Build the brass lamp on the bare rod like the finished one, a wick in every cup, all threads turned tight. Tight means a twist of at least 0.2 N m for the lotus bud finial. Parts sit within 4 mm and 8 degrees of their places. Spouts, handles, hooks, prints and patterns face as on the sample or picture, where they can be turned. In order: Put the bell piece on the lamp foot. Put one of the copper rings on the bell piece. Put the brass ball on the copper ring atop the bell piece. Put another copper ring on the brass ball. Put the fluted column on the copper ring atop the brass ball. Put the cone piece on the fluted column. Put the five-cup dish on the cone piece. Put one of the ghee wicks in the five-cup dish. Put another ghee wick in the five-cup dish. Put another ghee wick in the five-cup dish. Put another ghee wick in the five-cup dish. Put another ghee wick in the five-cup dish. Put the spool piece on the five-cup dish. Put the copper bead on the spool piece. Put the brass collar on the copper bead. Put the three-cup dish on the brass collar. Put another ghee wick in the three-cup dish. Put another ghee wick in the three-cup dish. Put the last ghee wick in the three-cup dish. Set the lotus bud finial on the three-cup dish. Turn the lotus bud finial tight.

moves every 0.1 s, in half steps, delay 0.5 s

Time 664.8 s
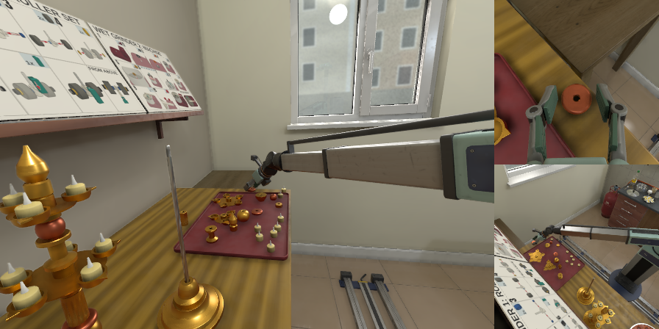C514 R496591511452567557577500564054e532548456

hold
hold
hold
hold
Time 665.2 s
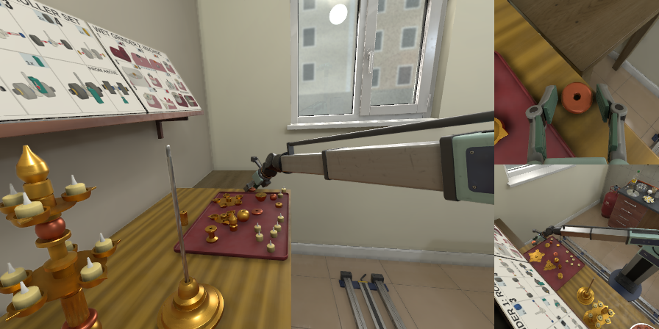C514 R496592511453567557577500563053e532549456

R500494500
R500484498
R496464483500496498500
R491444461500492500500
R485432430500488500500
R481430404500484500500
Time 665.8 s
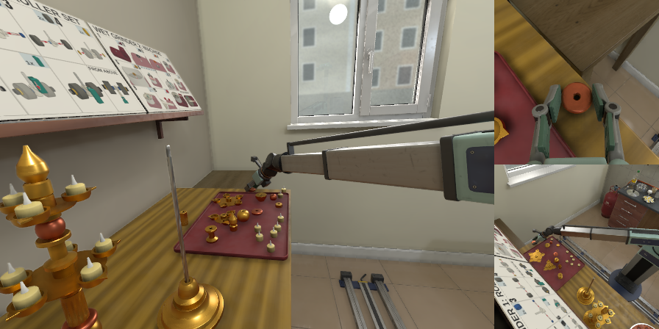C514 R496592511452567557577500564043e532549456

R477426386500480500500
R472426377500478500500
R471428373500478500500
R473428373500478500500
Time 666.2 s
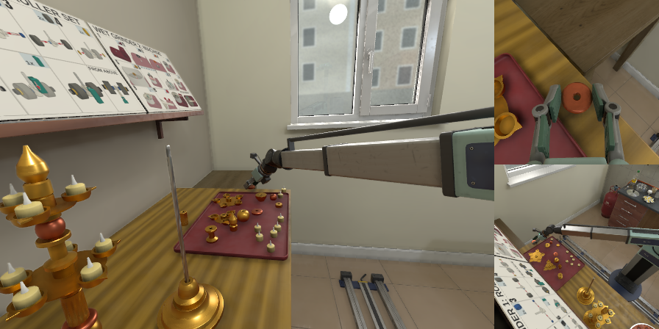C514 R495585506451567556575500566043e532542452

R473428373500476500500
R473428371500476500500
R473428373500476502500
R473428373500478502500
